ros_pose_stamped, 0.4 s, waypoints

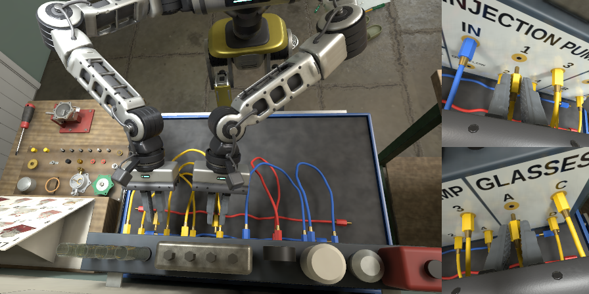R 636 -244 145, 75 -7 -66, -9 -100 1, 15. L 648 -111 142, 73 -21 -65, -10 -97 21, 15. Base. Camera 735 -30 748, -38 -10 -92, 4 99 -12
right_pose: {position: {x: 0.6362, y: -0.2442, z: 0.1453}, orientation: {x: 0.911, y: -0.039, z: 0.410, w: 0.021}}
right_gripper: {position: 0.0145}
left_pose: {position: {x: 0.6481, y: -0.1109, z: 0.1423}, orientation: {x: 0.909, y: -0.002, z: 0.402, w: 0.115}}
left_gripper: {position: 0.0146}
base: {forward: 0.0000, left: 0.0000, turn_left: 0.000}

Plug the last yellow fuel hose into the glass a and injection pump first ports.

right_pose: {position: {x: 0.6370, y: -0.2436, z: 0.1434}, orientation: {x: 0.911, y: -0.041, z: 0.410, w: 0.020}}
right_gripper: {position: 0.0000}
left_pose: {position: {x: 0.6491, y: -0.1100, z: 0.1416}, orientation: {x: 0.909, y: 0.000, z: 0.402, w: 0.114}}
left_gripper: {position: 0.0000}
base: {forward: 0.0002, left: 0.0000, turn_left: 0.000}
